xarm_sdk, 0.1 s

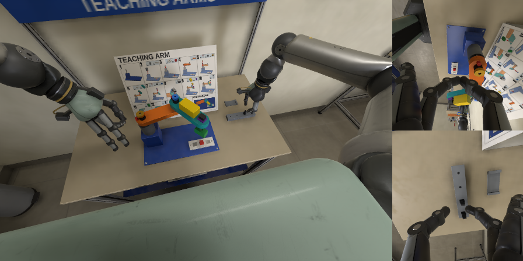R 522 -383 927, 4 4 -100, 100 -6 4, 29, tips 0 -24 145, 23 100 131, 0 23 147, -23 102 129. L 423 166 1111, 0 -41 -91, 100 1 0, 0, tips 0 12 142, 23 -89 140, 0 0 143, -23 -92 138. Base. Camera 121 -15 1486, 49 -11 -86, -22 -98 0
right.set_servo_cartesian([521.8, -383.4, 926.6, 177.6, -2.5, 86.6])
right.set_gripper_position(197)
right.move_thumb(0.0, -24.1, 145.1)
right.move_index(23.0, 100.4, 131.1)
right.move_middle(0.0, 22.8, 146.5)
right.move_ring(-23.0, 102.3, 129.0)
left.set_servo_cartesian([423.5, 166.5, 1111.2, 180.0, 24.1, 90.4])
left.set_gripper_position(0)
left.move_thumb(0.0, 11.8, 141.9)
left.move_index(23.0, -89.1, 139.9)
left.move_middle(0.0, -0.2, 142.9)
left.move_ring(-23.0, -92.5, 137.6)
base.move(0.0, 0.0, 0.0)

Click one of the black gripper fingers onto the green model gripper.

right.set_servo_cartesian([528.7, -395.3, 921.6, 179.6, -0.4, 88.3])
right.set_gripper_position(200)
right.move_thumb(0.0, -24.5, 145.2)
right.move_index(23.0, 103.1, 128.5)
right.move_middle(0.0, 22.8, 146.9)
right.move_ring(-23.0, 102.4, 128.9)
left.set_servo_cartesian([423.7, 166.2, 1111.4, 180.0, 24.1, 90.4])
left.move_thumb(0.0, -7.7, 130.9)
left.move_index(23.0, -87.9, 140.5)
left.move_middle(0.0, 27.7, 122.0)
left.move_ring(-23.0, -87.9, 140.7)
